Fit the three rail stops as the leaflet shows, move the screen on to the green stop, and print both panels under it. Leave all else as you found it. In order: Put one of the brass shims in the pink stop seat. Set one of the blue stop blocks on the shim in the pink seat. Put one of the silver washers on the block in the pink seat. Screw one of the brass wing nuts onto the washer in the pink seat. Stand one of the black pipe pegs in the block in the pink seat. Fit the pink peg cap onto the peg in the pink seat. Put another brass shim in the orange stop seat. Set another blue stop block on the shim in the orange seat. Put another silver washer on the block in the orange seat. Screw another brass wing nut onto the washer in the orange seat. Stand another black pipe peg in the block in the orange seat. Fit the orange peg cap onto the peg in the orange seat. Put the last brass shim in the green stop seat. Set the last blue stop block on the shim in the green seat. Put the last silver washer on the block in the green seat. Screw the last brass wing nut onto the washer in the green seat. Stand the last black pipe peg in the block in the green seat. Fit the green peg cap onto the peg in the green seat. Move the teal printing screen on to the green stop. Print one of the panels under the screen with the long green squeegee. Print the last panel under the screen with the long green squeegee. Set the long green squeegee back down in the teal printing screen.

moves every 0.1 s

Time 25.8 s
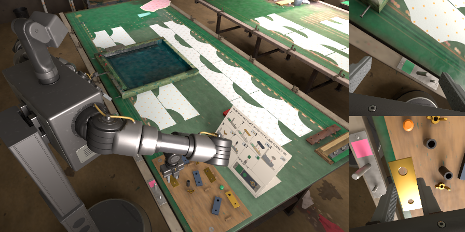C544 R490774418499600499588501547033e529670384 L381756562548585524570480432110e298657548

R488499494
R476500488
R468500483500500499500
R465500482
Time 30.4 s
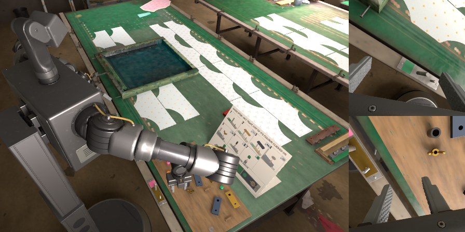C544 R501772402500600499598500520048e530665364 L381756562548585524570480432110e298657548

R560500488500519500500
R561499487500520500500
R562499487500520500500
R561500487500519499500
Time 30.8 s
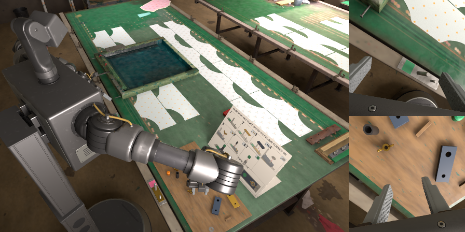C544 R526771397499600499600501492048e529659354 L381756562548585524570479432110e298657548

R560502488500518499500
R552510489500516500500
R539525492500514500500
R521532496500509499500e500518517
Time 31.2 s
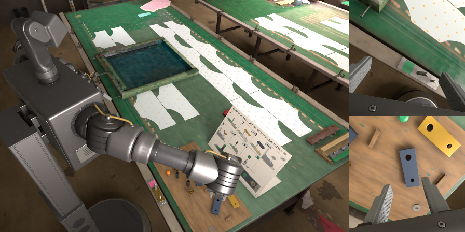C544 R545778393499600500596501471048e529661354 L381756562548585524570479432110e298657548

R508529498500506499500
R501517500
R498508500
hold
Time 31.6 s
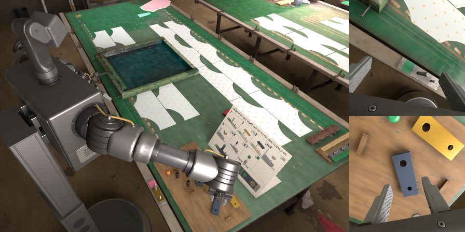C544 R546784393500600500595500467048e529665359 L381756562548585524570479432110e298657548

hold
hold
R500509500
R500518500
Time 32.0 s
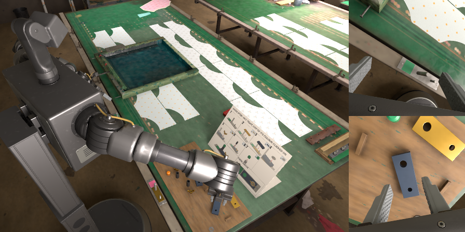C544 R546787393500600500595500468048e529666359 L381756562548585524570479432110e298657548

R500523500
R499524500
R499520500
R500513500
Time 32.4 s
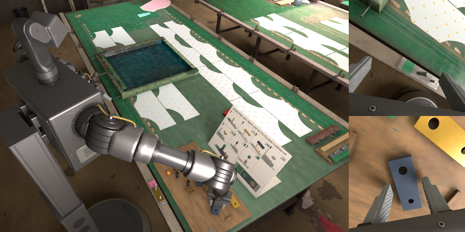C544 R546795393500600500595500468048e527673363 L381756562548585524570479432110e298657548

R500506500
R500502500500500500460
R500500499500500500460
R500499500500500500460
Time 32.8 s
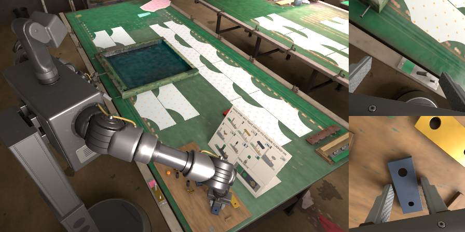C544 R545796393500600500595500468037e527674364 L381756562548585524570479432110e298657548

R500499500500500500460
R500500500500500500466
hold
R500499500
R500494500
R500485500
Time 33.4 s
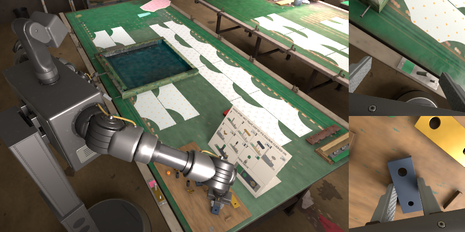C544 R546795392500600500595500468034e527674364 L381756562548585524570480432110e298657548

R500469500500499500500
R497455501500497500500
R483451504500492500500
R465457507500487500500
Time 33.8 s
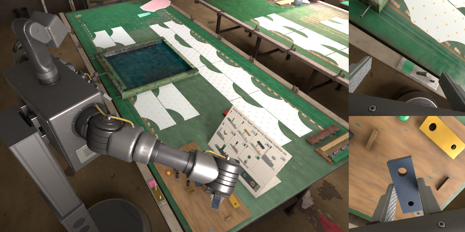C544 R541778394500600500597500475034e529663356 L381756562548585524570480432110e298657548

R448473510500482500500e501485490
R439490512500480500500e501497502
R434499514500478501500e501507512
R435500514500478501500e501512517
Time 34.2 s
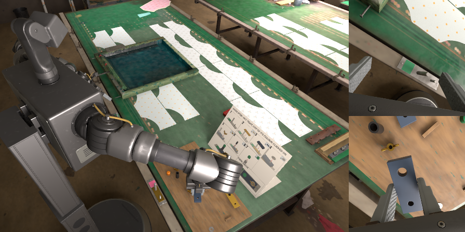C544 R517774399501600500600499504034e529660355 L381756562548585524570479432110e298657548

R435500513500478501500e501514524
R433500513500479501500
R433499514500480500500
R435499513500481500500
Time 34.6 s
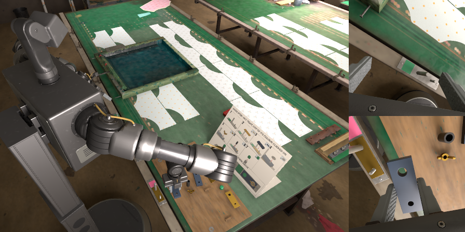C544 R490774405501600500594499533034e530668368 L381756562548585524570480432110e298657548

R442500512500484500500
R450502510500488501500
R466504507500493501500
R481505503500496500500
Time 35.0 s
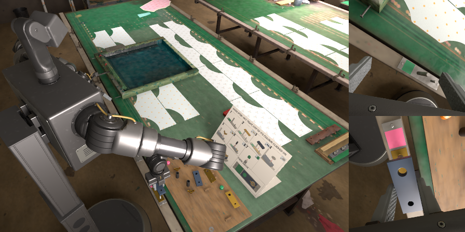C544 R472775409500600500588500547034e526678384 L381757563548585524570479432110e298657548

R492503501500499500500
hold
hold
hold
hold
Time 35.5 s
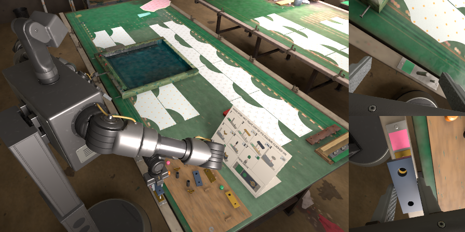C544 R471776409500600500588500547034e525680387 L381756562548585524570479432110e298657548

R501500500
R501501500
R500503500
R500503500
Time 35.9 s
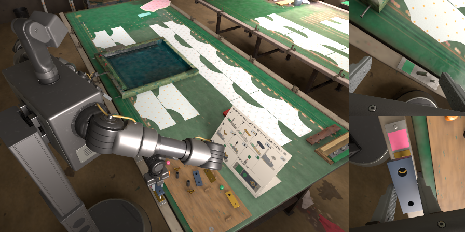C544 R471777409500600500588500547034e525680386 L381756562548585524570479432110e298657548

R500503500e500500501
R500503500
R500502500
R500501500
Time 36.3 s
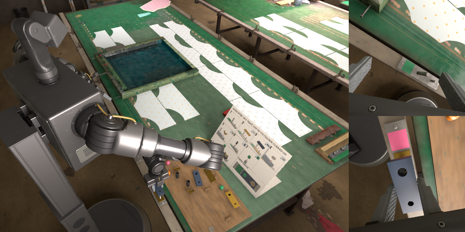C544 R471778409500600500588500547034e524681386 L381756562548585524570479432110e298657548

hold
hold
hold
R500506500
R500514500
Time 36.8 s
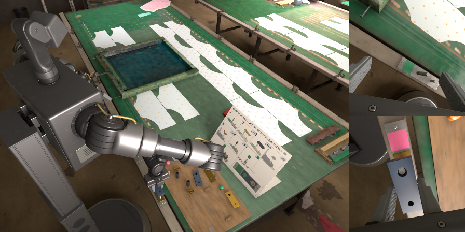C544 R471780409500600500588500547034e524681386 L381756562548585524570479432110e298657548

R500518499
R500518500
R500518500
R500518500
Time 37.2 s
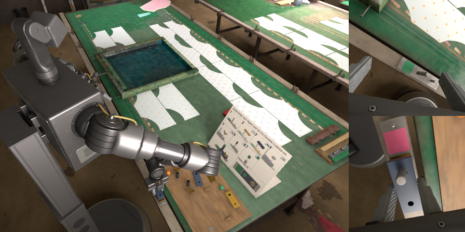C544 R471788409500600500588500547034e522686384 L381756562548585524570479432110e298657548

R500515500
R500511500
R500506500
hold
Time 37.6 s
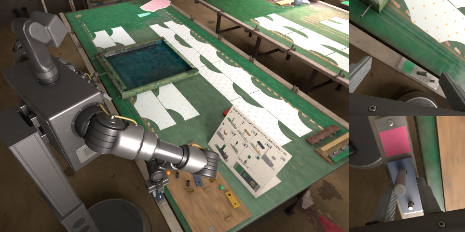C544 R471792409500600500588500547034e520688383 L381756562548585524570479432110e298657548

hold
R500500500500500500511
hold
hold
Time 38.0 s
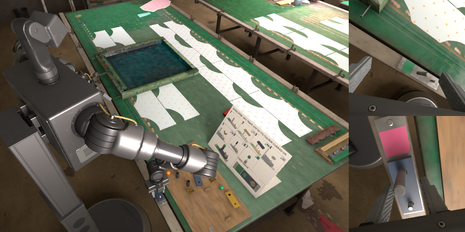C544 R471792409500600500588500547045e520689383 L381756562548585524570479432110e298657548

hold
R500498500
R500487500
R500474500
R501464499e511479507
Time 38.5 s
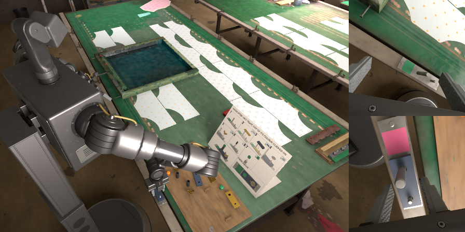C544 R471787409500600500588500547045e522686384 L381756562548585524570479432110e298657548

R504461497500500500492
R516465489
R530473479
R542485471
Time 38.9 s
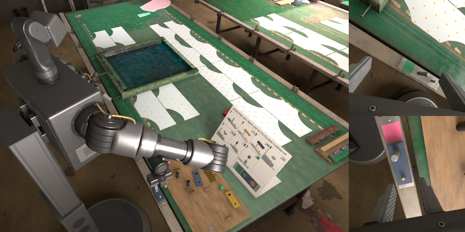C544 R477773405500600500588500547037e528675378 L381757563548585523570479432110e298657548

R549494466
R552499464
R553500465
R551500466e493473451
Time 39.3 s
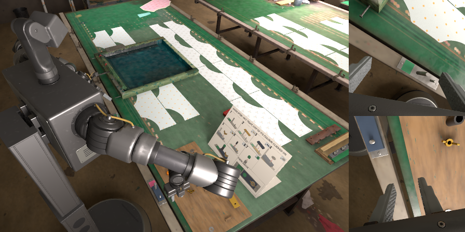C544 R498771390500600500588500547037e528663351 L381756562548585524570480432110e298657548

R551500466
R551500466
R551500465
R552501465
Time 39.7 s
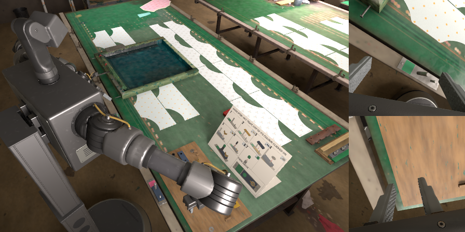C544 R519771376500600500588500547037e523654336 L381756562548585524570479432110e298657548

R549504467
R539517474
R525530483
R512532492
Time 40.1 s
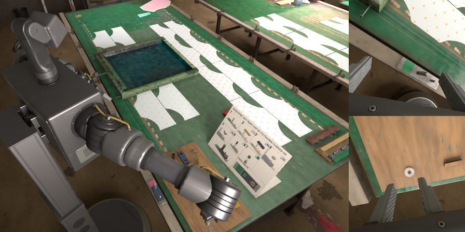C544 R535778365499600500588501547037e522656334 L381756562548585524570479432110e298657548

R504523498
R500512500
hold
hold
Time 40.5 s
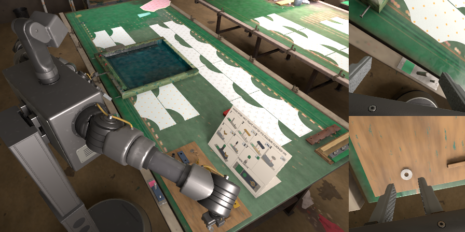C544 R536784364500600500588500547037e523660337 L381756562548585524570479432110e298657548

hold
hold
R500509500
R500518500e503511513
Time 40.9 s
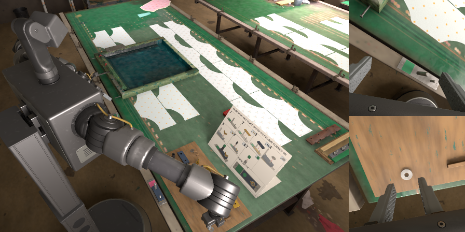C544 R536785364500600500588500547037e523660338 L381756562548585524570479432110e298657548

R499525500
R500525500
R499520499
R499513500
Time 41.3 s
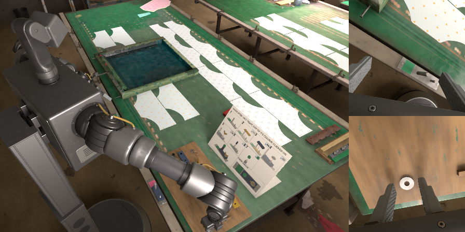C544 R535795364500600500588500547037e524667344 L381756562548585524570479432110e298657548

R499506500
R500502500500500499463
hold
hold
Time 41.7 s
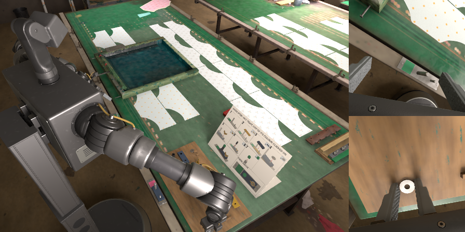C544 R535797364500600500588500547023e524668345 L381756562548585524570479432110e298657548

hold
R500499500
R500494500
R500486500
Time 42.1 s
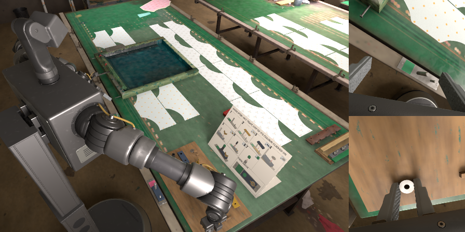C544 R535795364501600500588500547023e524668344 L381756562548585524570479432110e298657548

R500472500
R498459501
R486453508
R472457516500500501500
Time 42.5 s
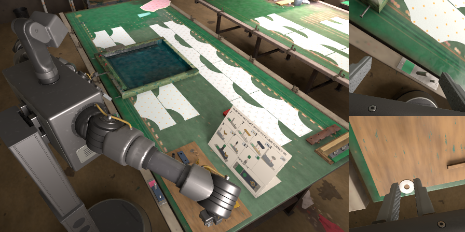C544 R532779366501600500588499547023e523657336 L381756562548585524570479432110e298657548

R458474525
R449489532
R443499535e509512524
R443500536e510517533
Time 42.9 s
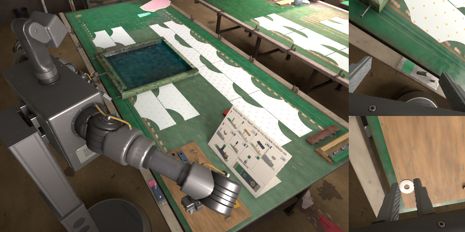C544 R511774379500600500588500547023e524657338 L381756562548585524570479432110e298657548

R444500535e510520538
R444500533e507526543
R442501534e507529552
R445501534e503531560
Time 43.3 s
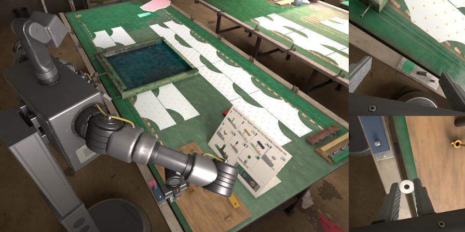C544 R489774394500600500588500547023e528667355 L381756562548585524570480432110e298657548

R451504530e498531561
R460508525e494528553
R475512515
R489512506
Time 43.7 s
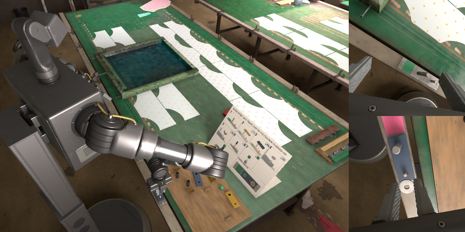C544 R475778403500600500588500547023e526678376 L381757563548585523570479432110e298657548

R497508500
hold
hold
hold
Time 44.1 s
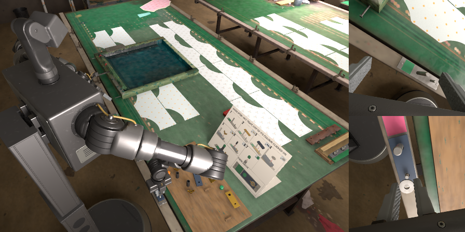C544 R474779402500600500588500547023e525680377 L381756562548585524570480432110e298657548

hold
hold
hold
R501502500
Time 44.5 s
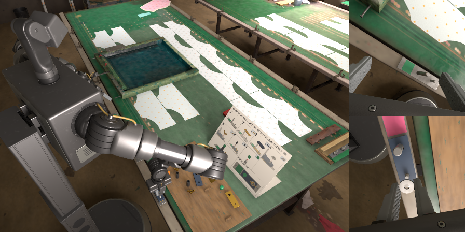C544 R474779402500600500588500547023e525680377 L381756562548585524570479432110e298657548

R500505501
R500506501
R499506500
R500506500
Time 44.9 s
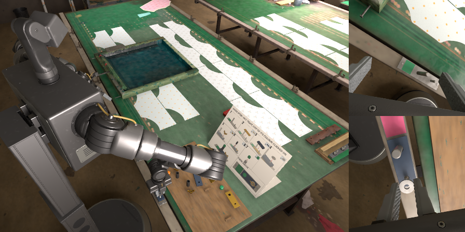C544 R474782403500600500588500547023e525681376 L381756562548585524570479432110e298657548

R500506500
R500506500
R500506500
R500506500
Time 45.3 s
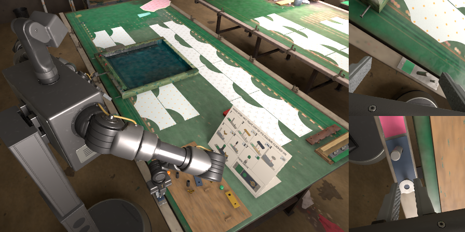C544 R474784403500600500588500547023e524682376 L381756562548585524570479432110e298657548

R499505500
R499505500
R500505500
R501505500
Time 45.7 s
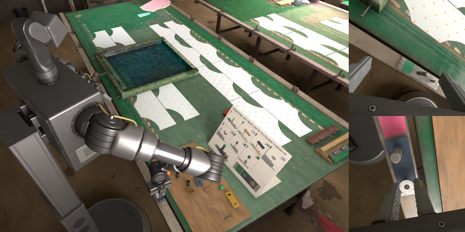C544 R474787403500600500588500547023e523684376 L381756562548585524570479432110e298657548

R500504500
R500504500
R500504500
R500505500
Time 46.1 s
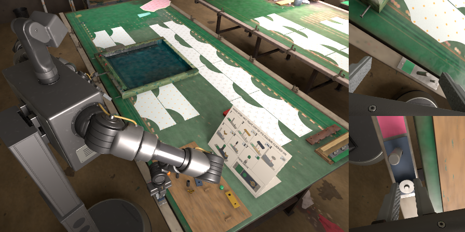C544 R474788403500600500588500547023e523684376 L381756562548585524570479432110e298657548

R500505500
hold
R500501500
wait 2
R500500500500500500512
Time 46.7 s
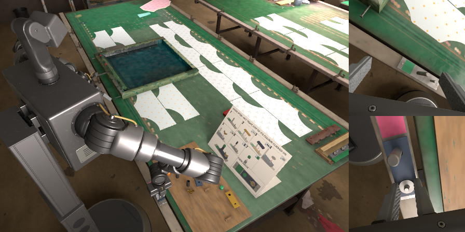C544 R474789403500600500588500547023e522685376 L381756562548585524570479432110e298657548

hold
hold
hold
R500497500
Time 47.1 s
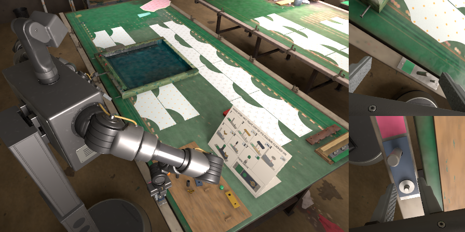C544 R474789403500600500588500547035e522685376 L381756562548585524570479432110e298657548

R500486500500502500500
R500474500500506500491
R503465501500516500500
R508463502500526500500e512476504
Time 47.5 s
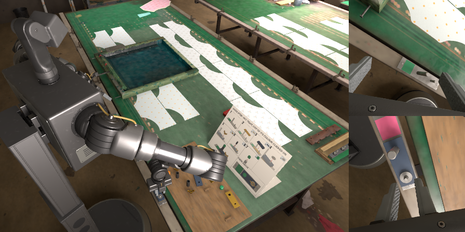C544 R475778403500600500594500533026e525681375 L381756562548585524570479432110e298657548

R522471505500536500500
R535481508499543500500
R543491510499546500500
R543498510500546500500
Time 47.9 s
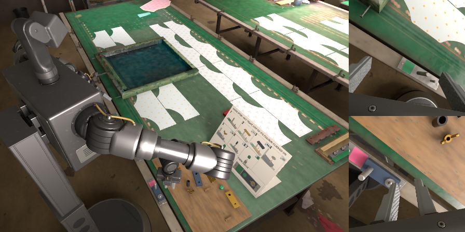C544 R489771406500600500597500475026e529670372 L381756562548585524570479432110e298657548

R543500510500546500500
R543500511500546500500
R544502512500546500500e502491494
R542507510500544500500e501495498
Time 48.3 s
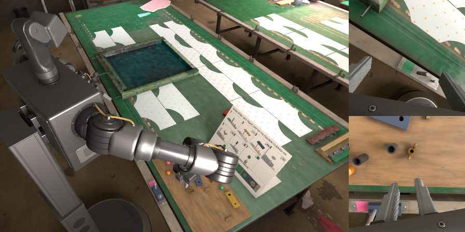C544 R506772411500600500562500421026e530666366 L381756562548585524570479432110e298657548

R533520508500541499500
R521531505500535499500
R509529502500523500500
R503520500500512500500
